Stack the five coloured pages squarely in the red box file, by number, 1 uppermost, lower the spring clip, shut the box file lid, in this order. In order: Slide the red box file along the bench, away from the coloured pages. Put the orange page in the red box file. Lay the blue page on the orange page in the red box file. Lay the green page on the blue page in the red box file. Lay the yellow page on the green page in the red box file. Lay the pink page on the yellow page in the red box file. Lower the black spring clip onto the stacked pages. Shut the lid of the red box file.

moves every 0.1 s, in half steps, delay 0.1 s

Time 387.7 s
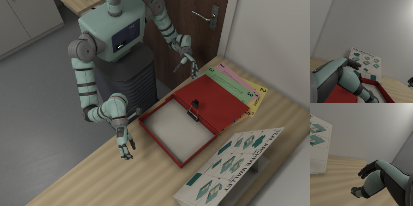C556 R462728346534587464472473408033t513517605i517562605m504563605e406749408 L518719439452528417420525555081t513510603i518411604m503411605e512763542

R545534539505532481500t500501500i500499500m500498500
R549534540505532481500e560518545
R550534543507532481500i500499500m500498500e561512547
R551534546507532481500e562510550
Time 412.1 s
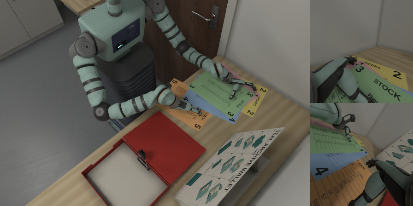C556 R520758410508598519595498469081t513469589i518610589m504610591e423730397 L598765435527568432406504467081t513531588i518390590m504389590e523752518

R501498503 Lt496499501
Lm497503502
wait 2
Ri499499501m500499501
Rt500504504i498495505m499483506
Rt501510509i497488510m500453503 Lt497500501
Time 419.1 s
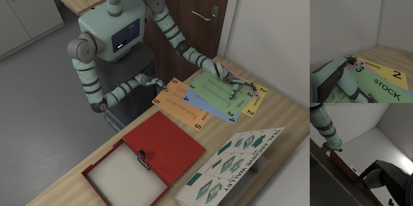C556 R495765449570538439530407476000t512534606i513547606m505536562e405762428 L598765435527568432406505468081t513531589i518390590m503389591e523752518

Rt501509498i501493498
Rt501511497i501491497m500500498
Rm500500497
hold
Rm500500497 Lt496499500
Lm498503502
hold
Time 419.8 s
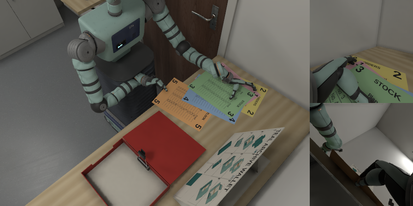C556 R495765449570538439530407476000t512536606i513548607m505537558e405762428 L598765435527568432406505467081t513531588i518390590m503389591e523752518

R498496499
R488484493505504504500
R476468484507508509500 Lt497499501
R466456478510512513500
R461446472512514513500
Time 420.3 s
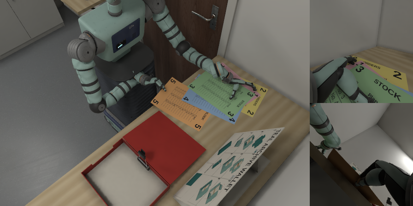C556 R491761447565544438533410472000t512536606i513548607m505537558e401762427 L598765435527568432406505467081t513531588i518390590m504389591e523752518

R465440469514516514500e482500502
R476438463514518514500e497502507 Lm497503502
R493430452514518514500e516506513
R507422443516520513500e540506518
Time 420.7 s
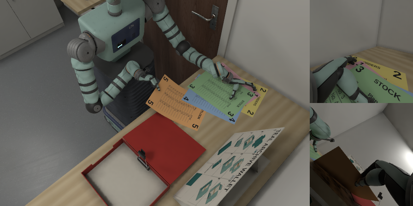C556 R484748438552557437539418457000t512536606i513548607m505537558e400763429 L598765435527568432406505467081t513531589i518390590m503389591e523752518

R520420437518520514500e566504524
R530420434518520514500e585500529
R530418434516520513500e600492530 Lm498503501
R526418433517518511500e604480525
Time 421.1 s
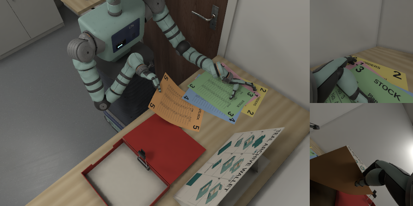C556 R488733426538570439540428443000t512535606i513548607m505537558e411763433 L598765435527568432406505467081t513531589i518390590m503389591e523752518

R522418431515510510500
R516416431512500509500 Lt497500501
R508416430509494505500
R504416429507490505500e566448468
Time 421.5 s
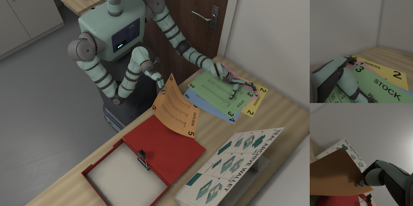C556 R492716411527580446541440432000t512535606i513548607m505537558e433757437 L598765435527568432406505467081t513531589i518390590m504389591e523752518

R502416430507488505500e562440462
R502416430507488505500e560432461 Lt496499500
R505418427507486505500 Lt495499500
R509424422507486505500 Lt496499500
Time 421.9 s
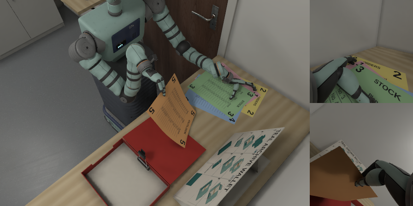C556 R493697393528585455551447433000t512535606i513548607m505537558e451740429 L598765435527568432406504468081t513532589i518390590m504390591e523752518

R515432418504486506500
R524438415500486504500e488430409
R534450412499488504500e458438393
R536466407496488505500 Lm497502502
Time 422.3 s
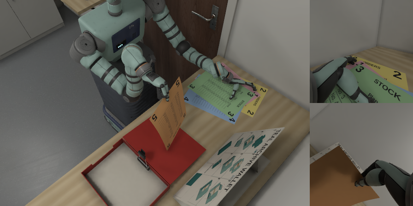C556 R498683375528587460561452437000t512535606i513548607m505537558e451724412 L598765435527568432406504467081t513531589i518390590m504390591e523752518

R530476402496486505500
R516482399496488505500
R494488401496494505500
R472490401498500506500
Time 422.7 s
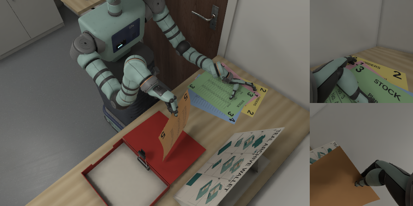C556 R503679354527588461569454444000t512535606i513548607m505537558e443713399 L598765435527568432406505467081t513531589i518390590m504389591e523752518

R455492405500506506500
R447494411500510506500
R439496414500512506500
R433494418500512506500
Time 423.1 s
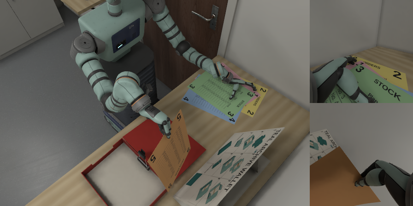C556 R494678336522589460570457442000t512535606i513548607m505537558e437708393 L598765435527568432406505467081t513531589i518390590m503389591e523752518

R432494422500510506500 Lm497503501
R433496424500510506500
R434496427498510506500
R438494433499508504500
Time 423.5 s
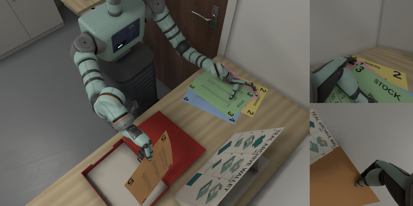C556 R479677317515590459567461437000t512535606i513548607m505537558e428701388 L598765435527568432406505467081t513531589i518390590m503389591e523752518

R451494449500506504500
R467496468499506504500 Lt496499500
R486496486
hold
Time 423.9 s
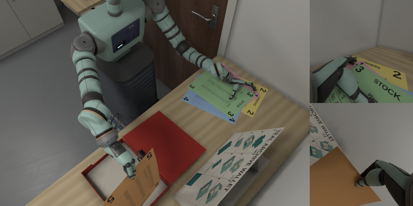C556 R468677305510590458565463434000t512535606i513548607m505537558e422694385 L598765435527568432406505468081t513531589i518390590m503389591e523752518

hold
hold
hold
Lm498503502
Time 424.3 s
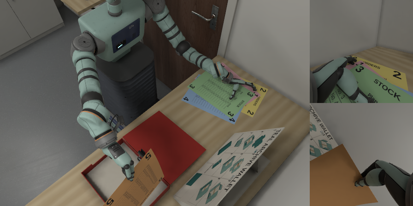C556 R468677305510590458565462434000t512535606i513548607m505537558e422694385 L598765435527568432406505467081t513531588i518390590m503389591e523752518

R500496504 Lt497500500
R502496507
hold
hold
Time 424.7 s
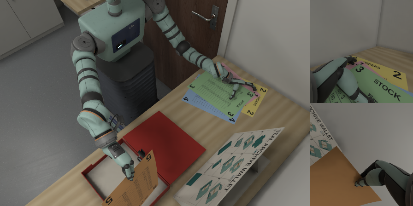C556 R468677305510590458565462434000t512535606i513548607m505537558e422695385 L598765435527568432406505467081t513531588i518390590m503389591e523752518

hold
hold
Lt497499501
hold
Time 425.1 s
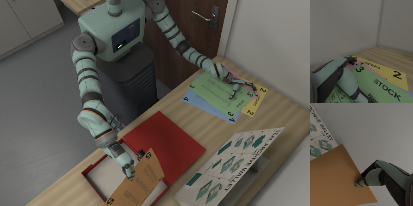C556 R468677305510590458565462434000t512535606i513548607m505537558e423695385 L598765435527568432406505467081t513531588i518390590m503389591e523752518

hold
hold
hold
hold
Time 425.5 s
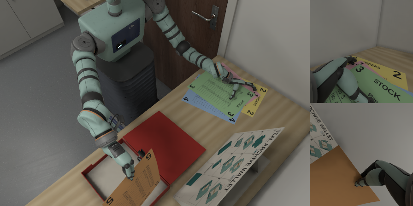C556 R468677305510590458565462434000t512535606i513548607m505537558e423695385 L598765435527568432406505467081t513531589i518390590m503389591e523752518

hold
hold
Lt497500500
hold
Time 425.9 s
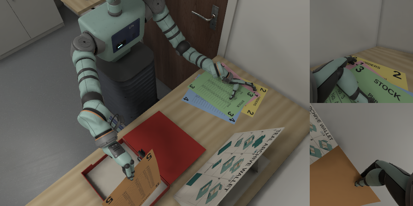C556 R468677305510590458565462434000t512535606i513548607m505537558e423695385 L598765435527568432406505468081t513531589i518390590m503389591e523752518

Lt498500500
hold
hold
hold
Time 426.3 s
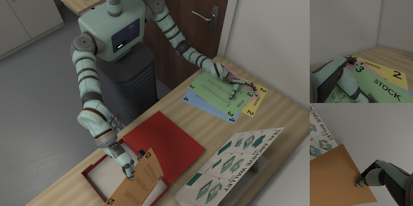C556 R468677305510590458565462434000t512535606i513548607m505537558e423695385 L598765435527568432406505467081t513531589i518390590m503389591e523752518

hold
Lt497499500
hold
hold
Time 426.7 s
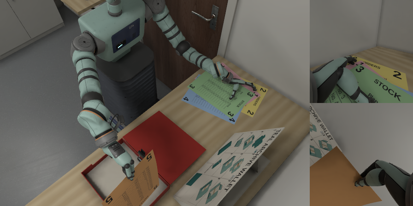C556 R468677305510590458565462434000t512535606i513548607m505537558e423695385 L598765435527568432406505467081t513531588i518390590m503389591e523752518

hold
hold
hold
R502508501499506502500 Lt498499501
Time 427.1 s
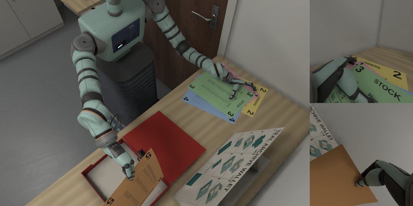C556 R468677305510590458565462434000t512535606i513548607m505537558e423695385 L598765435527568432406505467081t513531588i518390590m503389591e523752518

R503524497499512502500
R503546499499510502500 Lt499500501
R499562504
R483568517496502499500
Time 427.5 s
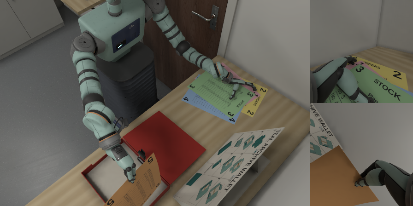C556 R468685304506590457561463430000t512535606i513548607m505537558e421703386 L598765435527568432406505467081t514531589i518390590m504389591e523752518

R467566534495502496500
R452558552496500494500
R440552565494500493500 Lt498499500
R434548571492500493500
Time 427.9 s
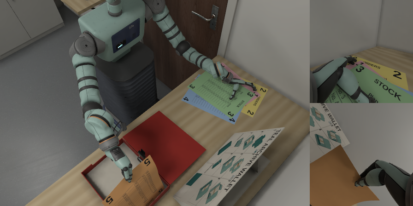C556 R462698311508589454559459431000t512535606i513548607m505537558e414719389 L598765435527568432406505468081t514532589i518390590m504389591e523752518

R432544570494500493500
R435550569496500494500
R438558566494500493500 Lt498499501
R442566561494500493500
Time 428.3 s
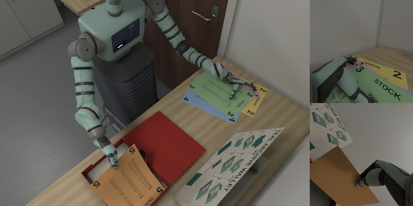C556 R447709325513585449557451433000t512535606i513548607m505537558e400739398 L598765435527568432406505468081t514531589i518390590m504389591e523752518

R448572557496500494500 Lt497499501
R453578550496500494500
R458582546494500493500e458560597
R463584539492500493500e467552601 Lt498500500
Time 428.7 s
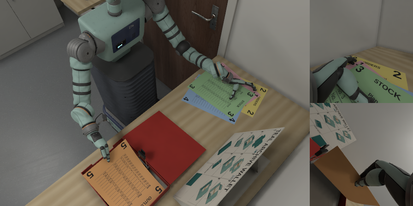C556 R434727339518581444553445436000t512535606i513548607m505537558e384758422 L598765435527568432406505468081t513531589i518390590m503389591e523752518

R471582531493500495500e472538594
R481574522495500496500e480526578
R487564516495500496500e489516562
R491552512497500497500e493512546
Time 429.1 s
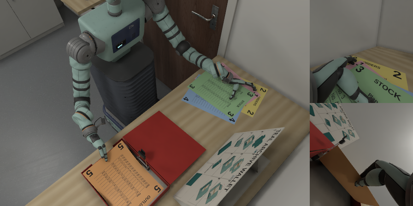C556 R429745345521577440551439439000t512535606i513548607m505537558e379765440 L598765435527568432406505467081t513531589i518390590m503389591e523752518

R495540507497500497500 Lt499499500
R499522504
hold
hold
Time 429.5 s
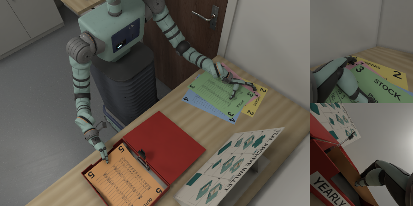C556 R428753346523576439550437440000t512535606i513548607m505537558e378766445 L598765435527568432406505467081t514531588i518390590m504389591e523752518

Lt499500501
hold
Lt500500501
R500496500
hold
hold
Lt498500500
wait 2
Rt501508498i501492498 Lt498499500
Rt501501499i501497499m500500501 Lt497499500
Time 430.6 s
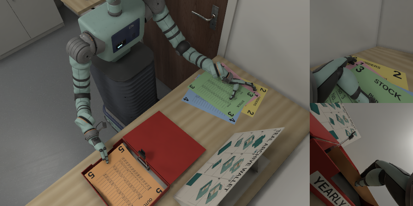C556 R428752345523576439550437440000t512535606i513548607m505537558e378766445 L598765435527568432406505467081t514532589i518390590m504389591e523752518

Rt501493500i500503499m500500502 Lm497503501
Rt500492499i499507499m500500504
Rt500491498i499508499m500499504
Rt500495499i499505500
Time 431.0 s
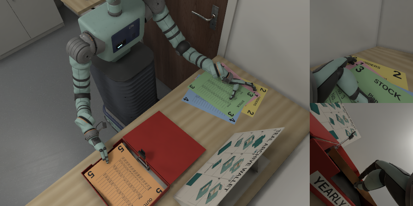C556 R428752345523576439550437440004t513528605i513552605m505537561e378766445 L598765435527568432406505467081t514531588i518390590m503389590e523752518

Rm500500501
hold
R496494505t500499500
R488486515
R481478521t500498500i500501500 Lt498500501
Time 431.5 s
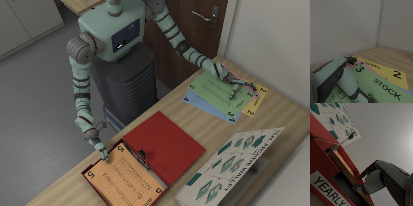C556 R427752346523576439550437440007t513525605i513554606m505537562e378766445 L598765435527568432406505467081t514531588i518390590m503389590e523752518

R481472522 Lt499500501m498503502
R481466521t500496500i500504500
R482454519t500497500
R485454516t500497500i500504500
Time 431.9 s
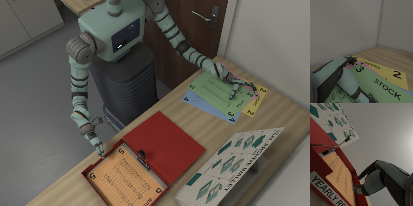C556 R423747350523576439550437440010t513523605i513555606m505537563e374765446 L598765435527568432406505468081t514532589i518390590m503389591e523752518

R491462512 Lt498499500
R495474507
R499486504 Lt497499500
hold
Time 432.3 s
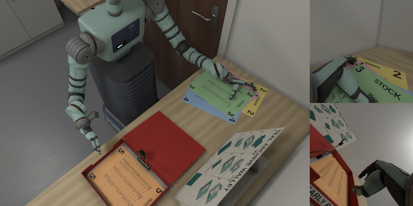C556 R421739352523576439550437440015t512520605i513559606m505537563e370763444 L598765435527568432406505468081t514531589i518390590m503389591e523752518

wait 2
Rt500498501i500503500
Rt500486501i500517499m499502507 Lt497499500
Rt499470498i502534494m498522529 Lm498503502
Rt500457488i503539489m498555533
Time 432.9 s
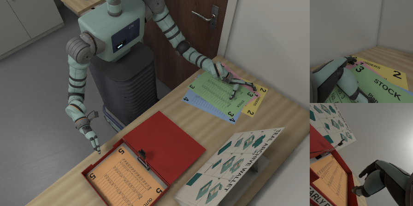C556 R421739352523576439550437440029t512512606i513569606m505538568e370763444 L598765435527568432406505467081t513531588i518390590m503389591e523752518

Rt499464486i503531488m499567518 Lt498500501
Rt500478487i504520489
Rt501491492 Lt499500501
Rt501496495m500510495
